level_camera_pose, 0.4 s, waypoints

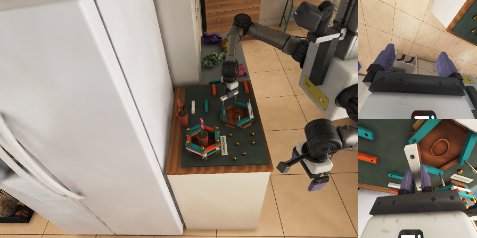R 156 897 1028, 0 100 0, 45 0 -89, 17. L 295 689 381, 0 100 0, -15 0 99, 94. Base. Camera 1036, -11 71 69, 99 15 0
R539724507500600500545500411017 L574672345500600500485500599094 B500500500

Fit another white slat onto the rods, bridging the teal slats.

R539728507500600500546500411011
